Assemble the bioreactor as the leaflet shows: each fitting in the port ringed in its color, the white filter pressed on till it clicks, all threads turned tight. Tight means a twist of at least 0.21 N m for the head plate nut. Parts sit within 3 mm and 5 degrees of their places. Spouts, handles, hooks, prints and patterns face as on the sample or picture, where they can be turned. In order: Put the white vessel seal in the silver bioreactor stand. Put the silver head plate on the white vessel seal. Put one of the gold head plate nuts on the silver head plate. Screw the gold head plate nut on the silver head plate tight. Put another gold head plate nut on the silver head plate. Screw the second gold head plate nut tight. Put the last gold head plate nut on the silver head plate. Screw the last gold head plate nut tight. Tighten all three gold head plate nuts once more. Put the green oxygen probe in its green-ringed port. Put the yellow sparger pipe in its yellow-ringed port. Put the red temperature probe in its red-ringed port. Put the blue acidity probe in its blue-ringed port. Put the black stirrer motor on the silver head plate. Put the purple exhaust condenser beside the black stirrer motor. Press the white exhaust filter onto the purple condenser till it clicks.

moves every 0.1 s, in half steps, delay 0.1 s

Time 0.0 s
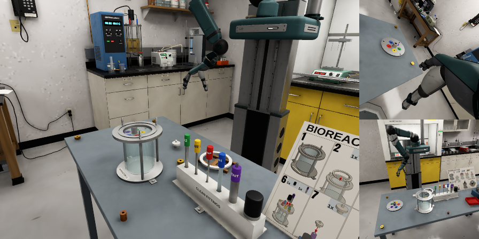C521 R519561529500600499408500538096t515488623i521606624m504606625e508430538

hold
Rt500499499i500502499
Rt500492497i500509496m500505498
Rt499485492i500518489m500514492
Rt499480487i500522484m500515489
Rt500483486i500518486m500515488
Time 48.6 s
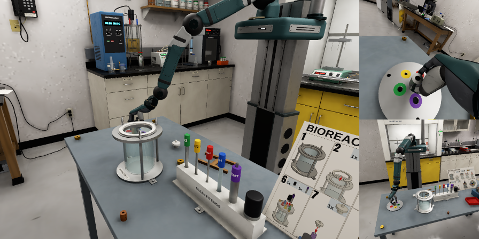C521 R439612510486593467408500540014t515526624i516565625m507545563e513485521

Rt500497500i500504500
Rt500493500i500508500m500500502
Ri500508500m500499506
Rt500497500i499505500m500500506
Rm500500506
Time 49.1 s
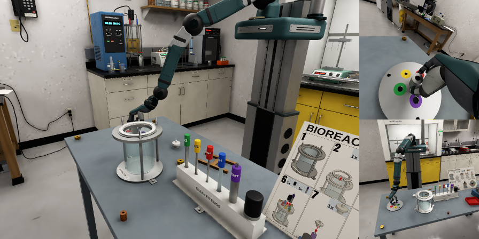C521 R439612510486593467408500540024t515519624i516573626m507544565e513485521

R500494500m500500505
R500478500m500499504
R500466500m500499503
R502464500
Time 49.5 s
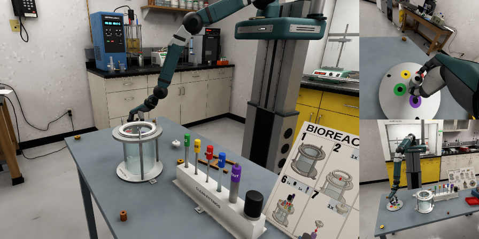C521 R439609510486593467408500540025t515519624i515574626m507544573e511480521

R500472500
R500486500
hold
hold
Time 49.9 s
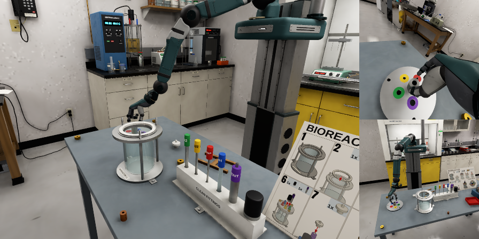C521 R439604510486593467408500540025t515519624i515574626m507543574e510476521

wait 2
Ri500501500
Rt500495501i501507501m499501508
Rt500484501i504518501m498506527
Rt500475500i507526500m499532546
Rt501475498i506523498m498554541
Ri505514497m500549523
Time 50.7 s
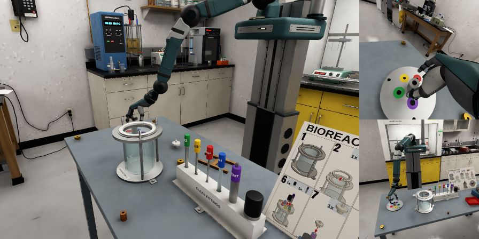C521 R439604510486593467408500540064t515499626i520597626m503559613e510476521

Rm503535505
Rt500497499
Ri501503499m502508499
R500500500502496500500t500508501i501493500m501490499
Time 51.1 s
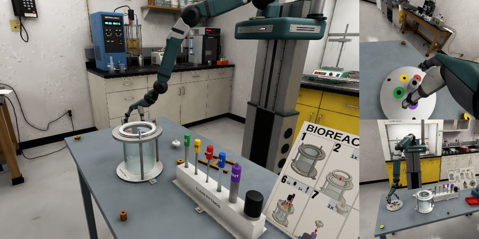C521 R439604510486593467408500540096t515489623i523602625m506604626e510476521

R500498500508492499500t500516501i500490500
R498498498512486498500t500515501i500490500m500488500
R498500496514482498500t500512500i500491499m500488500
R499500496514482498500t499512500i500490500m500488500
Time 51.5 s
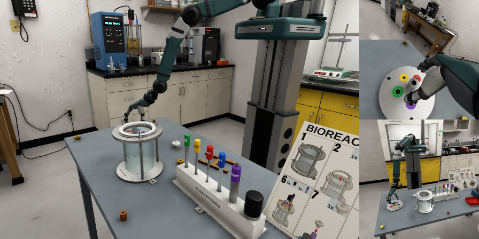C521 R439604510489595472406499533074t516503624i524592626m506593625e510475520

R499500496516482498500t500513500i500489500m500488500
R498500496516480496500t500503500i500499500m500499500
R498500498516482496500t501517498i499492500m500492499
R500498498514482498500t500502500i500495500m500495500
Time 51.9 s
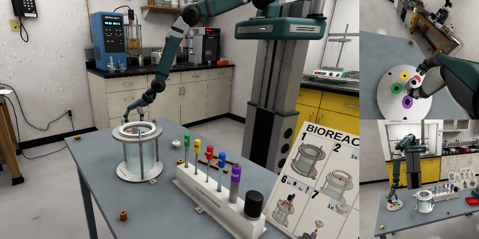C521 R439604510494598481402498520052t515514625i524582626m506581625e510475520

R499498496514480498500t500502500i500495500
R499500496516480496500i501498500
R499500496514480496500t500498500
R498506498514482498500
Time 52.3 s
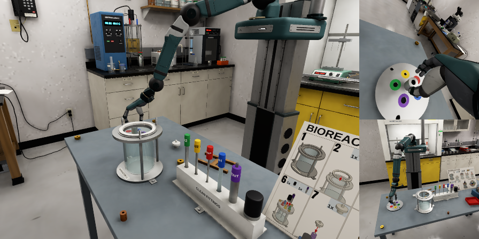C521 R439604510499600493400499503043t515518624i524577626m506576625e510474518

R498518498510486499500
R500528498506490499500
R500530498
R500524500
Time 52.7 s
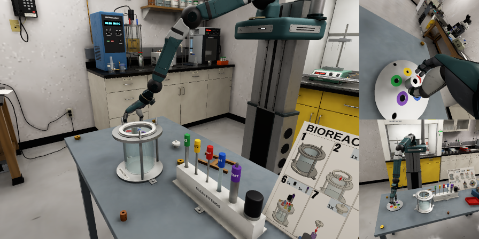C521 R439608510500600500400500494044t515517624i524576626m506576625e511479518

R502512500500500500500
hold
hold
hold
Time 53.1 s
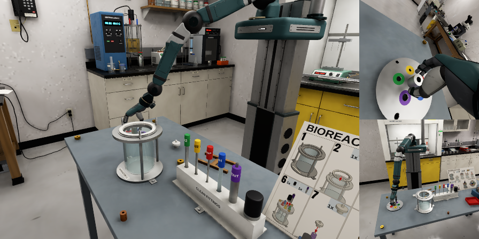C521 R439611510500600500400500494044t515517624i524576626m506576625e512482518

hold
R500502502t500505500i500494500m500495500
hold
Ri500494500m500495500
Rt500504500i500494500m500495500
Rt500504500i500494500m500495500
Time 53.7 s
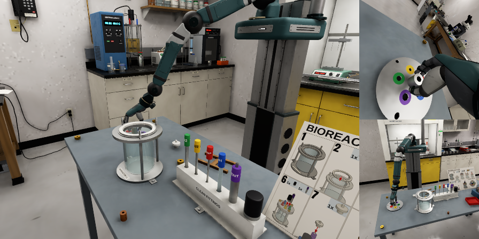C521 R439611510500600500400500494034t515521624i524570626m506571625e512483518

Rt500504500i500494500m500495500
Rt500504500i500494500m500495500
Rt500499500i500499499m500495500
Rt500505499i499495499m500498499
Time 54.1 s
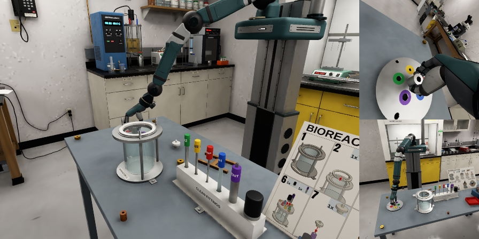C521 R439611510500600500400500494026t515523625i525565626m506565626e512483518

Rt501517496i498490497m500494497
Rt502527492i497486496m499489495
Rt501521493i498488496m499491496
R500500500t501522493i498487496m499490496
Rt501524492i498485495m500489495
hold
Rt502527491i497485495m500488495
R500496500t502529489i497484494m500487494
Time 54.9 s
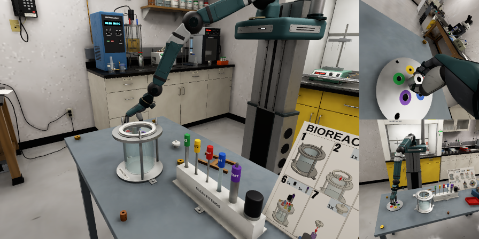C521 R439611510500600500400500494022t516526624i524563626m506564625e512483518

R500480500
R500456500
R498422496
R501396492500498500500
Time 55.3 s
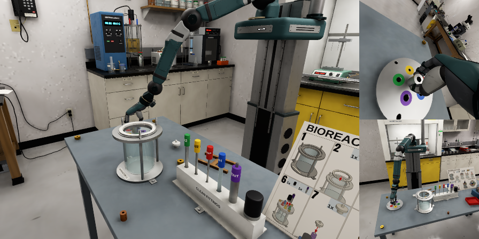C521 R439608510500600500400500494022t515527624i524563626m507565625e511478518

R504388483500496500500
R507390473500494500500
R511396458500492500500
R513402444500490500500
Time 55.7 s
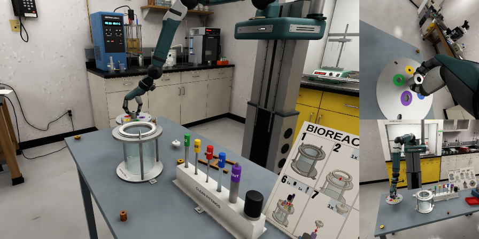C521 R440584505499600500400499490022t515527624i524563626m507565625e508449515

R517412431500488498500
R520422423500486498500
R523432414500484500500
R525440408500482500500
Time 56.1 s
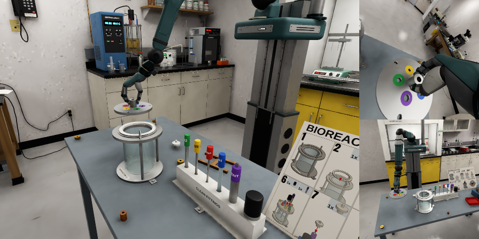C521 R444568493500600500402500482022t515527624i524563626m507565625e510437509

R526448404500482500500
R528456402500480500500
R530460399500480500500
R530460399500482500500t504529489m498486494
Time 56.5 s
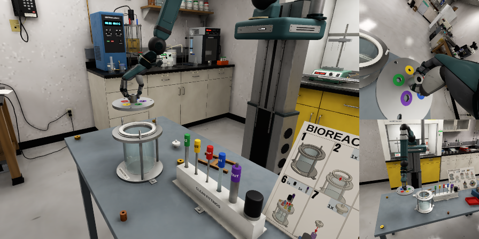C521 R450557470499600500406500467022t515527624i524563626m507565625e516426495

R528460400500482498500
R528460400500482500500
R530466399500482500500
R530476399500482500500
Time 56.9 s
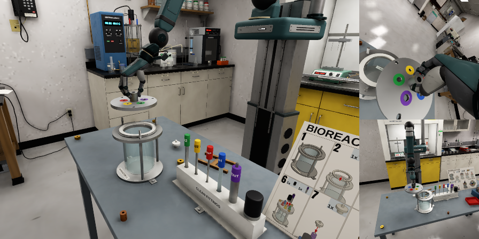C521 R456550448500600500411500454022t515527624i524563626m505565625e522422486

R527500408500484500500
R523526425500488500500
R515536456498492500500
R506534483
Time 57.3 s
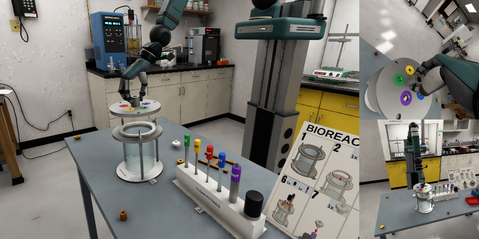C521 R461553430500600501417501444022t515527624i524563626m505565625e525429478

R502518500
hold
hold
R500494502500500500500
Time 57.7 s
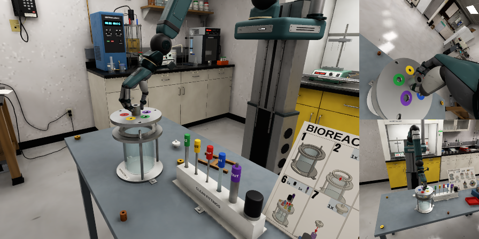C521 R461557430500600500417500444022t515527624i524563626m505565625e524432477

R500494502
hold
hold
hold
hold
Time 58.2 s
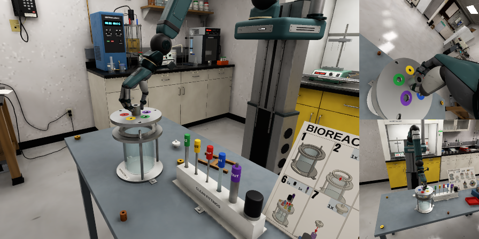C521 R461557430500600500417500444022t515527624i524563626m505565625e524432477

R500492502
hold
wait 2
R502500502498502500500
R502508502496506501500
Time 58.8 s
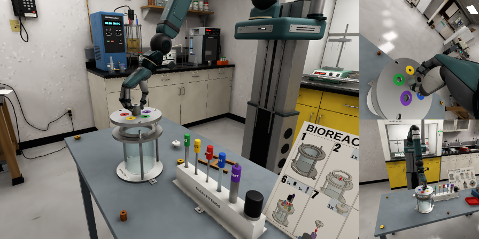C521 R461557430500600500417500444022t515527624i524563626m505565625e524431477

R502514502496506501500
R502514502
R502514502498502500500
R500512500
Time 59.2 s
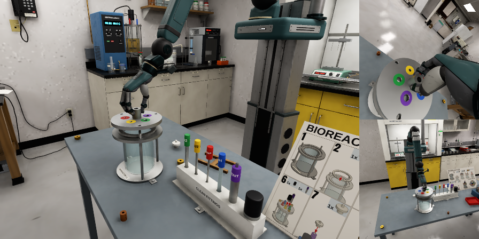C521 R461561430500600498416499446022t515527624i524563626m505565625e523435477

R500514502
R500516502
R502518502
R500514500
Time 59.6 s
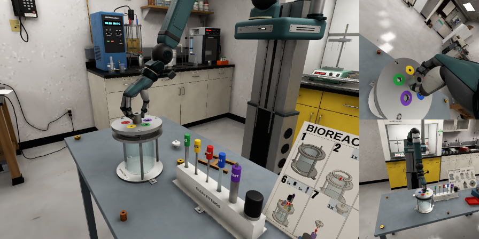C521 R461566430500600497415499447022t515527624i524563626m505565625e523439476

hold
R502500502
hold
hold
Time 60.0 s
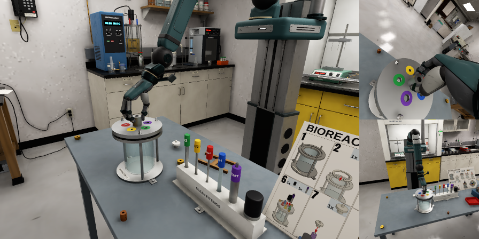C521 R461567430500600497415498447021t515527624i524563625m505564625e522441476

hold
R500502502t501515496i499491497m501493497
R500500502t500499500i500499500m500499500
Rt500498500i500502500m500502500
Rt500496500i499504500m499504500
Rt500492500i500511500m500510500
Ri499511499m501510500
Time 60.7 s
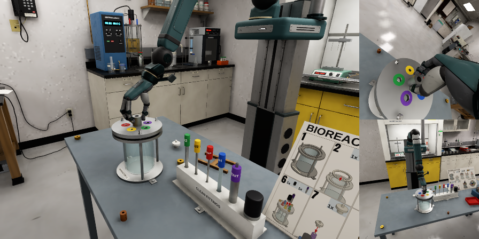C521 R461567430500600497415498447027t515524624i524566626m505567625e522441476

Rt500496500i500507499m501505500
Ri500501500m501500500
Rt500501500
hold
hold
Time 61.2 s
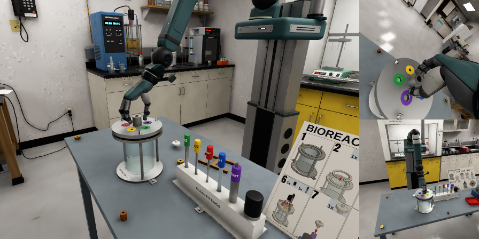C521 R461567430500600497415498447041t515519624i524575626m506574625e522441476

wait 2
R500488500m500501500
R500476500
R500466500502498500500
R500460498504494499500
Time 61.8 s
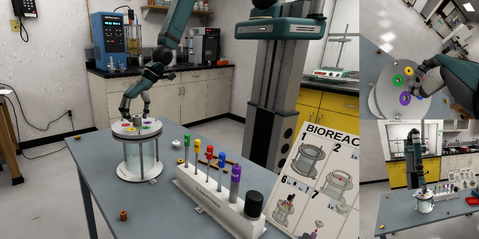C521 R461565430500600497415498447041t515519624i524574626m506575625e523438476

R500466498504494499500
R500476500504496499500
R500488500
hold
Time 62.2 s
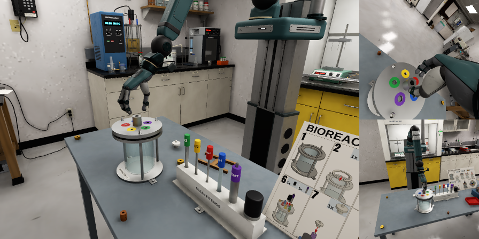C521 R461558430500600500417500444041t515519624i524574626m506575625e524432477

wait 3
Rt500499500i500502500m500499500
Rt500492502i498510502m499491497
Rt500482501i495520501m499476479
Rt500474499i495526498m500470459
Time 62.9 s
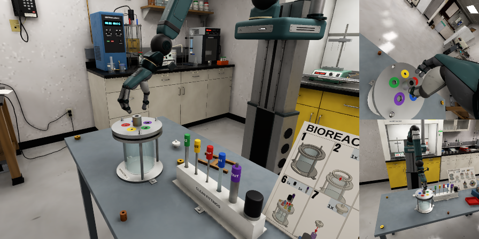C521 R461558430500600500417500444043t515517625i524578626m506573625e524432477

Rt500477497i494521496m501479459
Ri495512497m501493476
Rm501500488
Rm500501494
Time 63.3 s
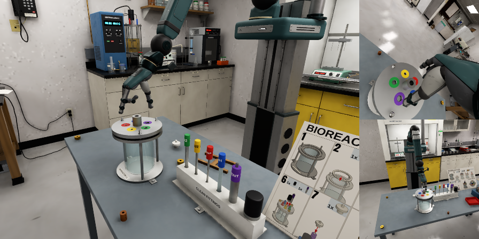C521 R461558430500600500417500444070t515489623i516606624m506543580e524432477

Rt500499500m500500496
R500498500t500503501i500497501
R500486500t500518502i500488502
R502468502t500517502
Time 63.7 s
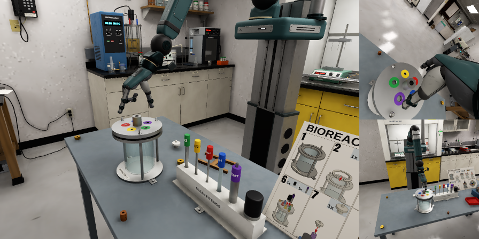C521 R461557430500600500417500444071t515488623i515605624m506544575e524432477

R529464508500498500500t500513500i500486500
R563474516500496500500t500510500i500489500
R585494521500494500500t500511500i500489500
R594512522500494500500t500512500i500488500
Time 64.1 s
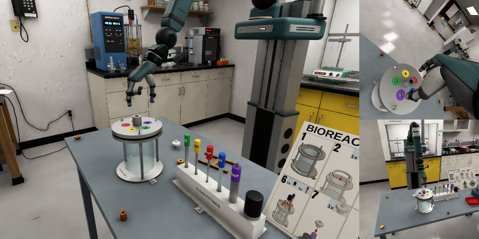C521 R468551431500600500418500443044t515507625i515588625m506544574e527423477

R592530523500492500500t500502500i500498500
R587546521500492500500t501516497i501484498m500500498
R577562518500494498500t500502500i500495500m500500499
R564574514500494498500t500499500i500498500m500500501
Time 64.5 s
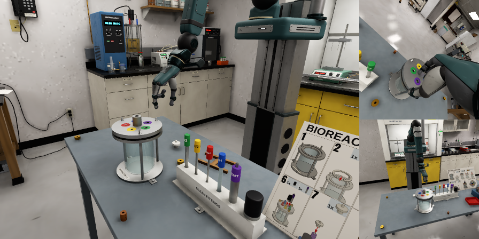C521 R488557437499600500421499438028t515517624i515578625m506543574e530421475

R550586510t500496501i500503501m500500501
R535594508500496500500t500499500i500501500
R523594505
R512590502
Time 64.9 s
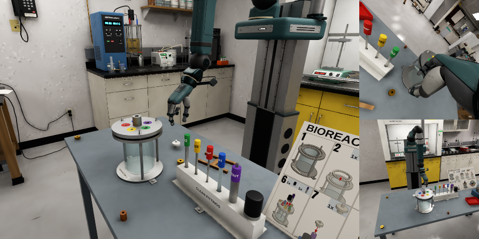C521 R499575439500600500424500435026t515518624i516575626m506543574e528436469

R504580501
R502568500
R500562500
R500562500
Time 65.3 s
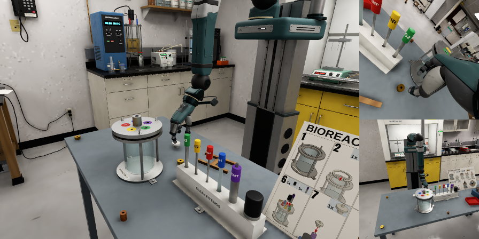C521 R501595439500600500424500435025t515519624i516574625m506543574e527457468

R500556502
R500544502
R500526500
hold
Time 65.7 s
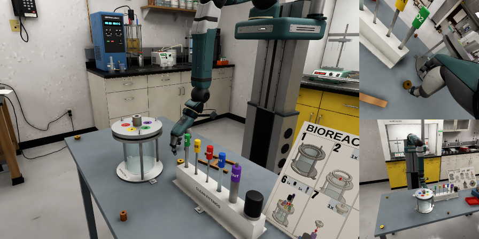C521 R501605440500600500424500435025t515519624i516574625m506543574e528465468

hold
hold
hold
R500512500
R500526500
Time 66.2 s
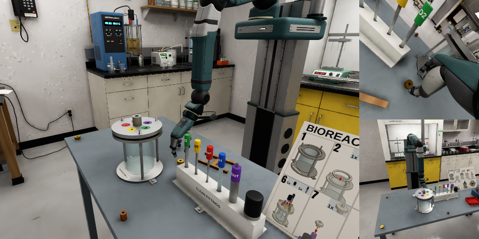C521 R501607440500600500424500435025t515519624i516574625m506543574e528467468

R500536502
R500538500
R500532500
R500524500
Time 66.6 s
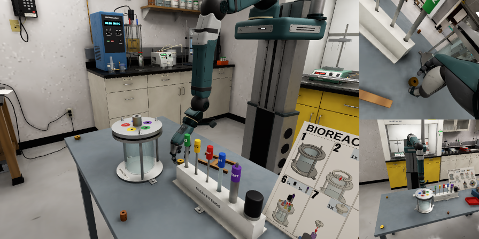C521 R501615440500600500424500435025t515519624i516574625m506543574e529474469

R500514502
hold
hold
R500500500
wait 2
Rt500505500i500496500
hold
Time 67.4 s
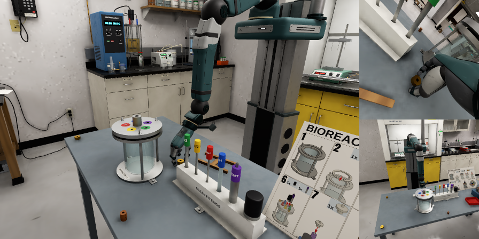C521 R501617440500600500424500435025t515519624i516574625m506543574e530477470

Rt500505500i500496500
Rt500504500i500496500
Rt500504500i500496500
Rt500504500i500496500
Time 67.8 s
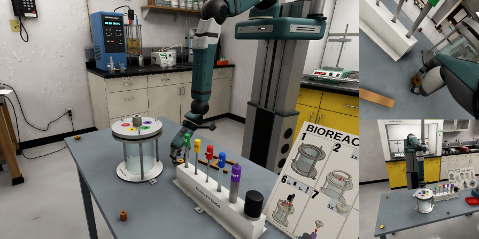C521 R501617440500600500424500435017t515524624i516570625m506543574e530477470

Rt500504500i500496500
Rt500504500i500496500
Rt500501500i500498500
Rt500506498i500494498m500500498
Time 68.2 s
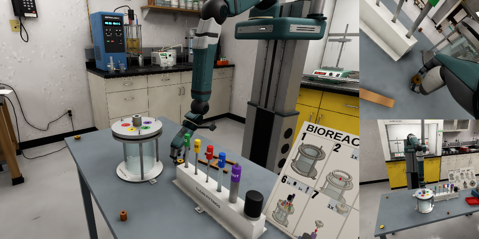C521 R501617440500600500424500435012t516528625i516567626m506543574e530477470

Rt500511497i501489497m500500497
Rt501513496i502488496m500500497
Rt501513497i502487497m500500497
Rm500500497
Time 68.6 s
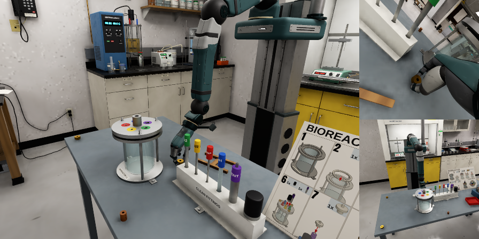C521 R501617440500600500424500435010t515529624i516565625m506544572e530478470

Rm500500497
Ri501488496m500500497
hold
R500496500m500500497
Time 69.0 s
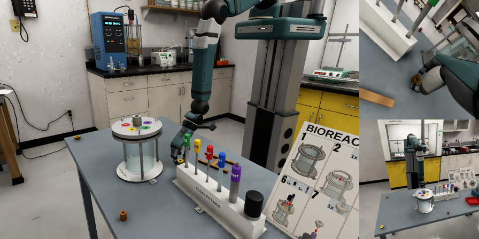C521 R501617440500600500424500435010t516529624i516565625m506544568e530477470

R500482500
R500464500m500500497
R500442500
R500426500
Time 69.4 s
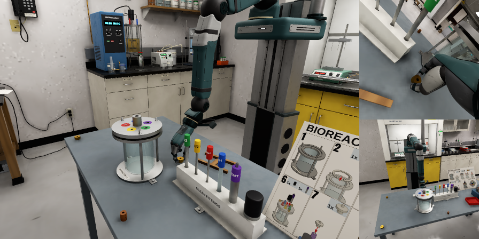C521 R501613440500600500424500435010t516529624i515565625m506544565e529473469

R500418498m500501499
R500418500
R498412500
R494406499
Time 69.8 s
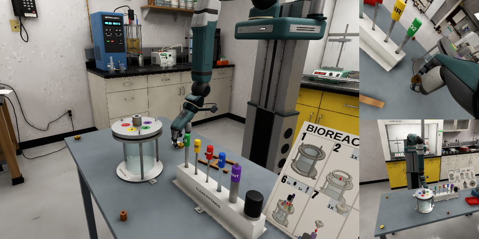C521 R501594440500600500424499435011t516529624i515565625m507545563e527451468

R490404499
R486404502500502500500
R476406503500504498500
R464412503500506498500
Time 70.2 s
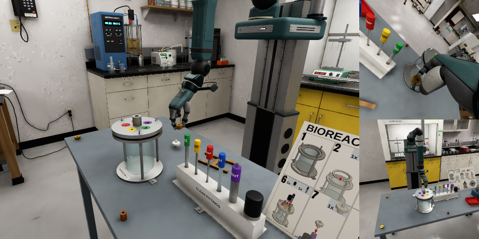C521 R499575440499600500423499436011t516529624i515565625m507545563e528436470

R444426503500508500500
R428442505502510500500
R422464506502510498500
R426488507500510500500
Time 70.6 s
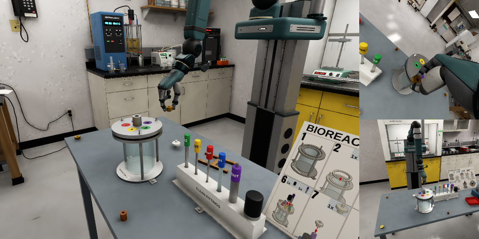C521 R487559440500600500420500440011t516529624i515565625m507545563e529422476

R450512506t499513497
R480526505500502500500
R496518502
hold
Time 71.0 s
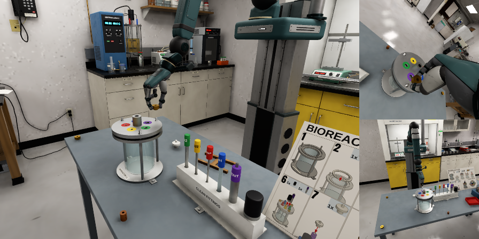C521 R477561441500600500417501444011t514529625i515565625m507545563e525426478

hold
hold
hold
R500516500
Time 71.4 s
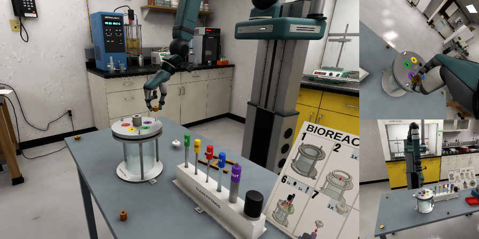C521 R477561441500600500417500444011t514529625i515565625m507545563e525426478

R502530500t501513496
R502534502
R500528500
R500522502
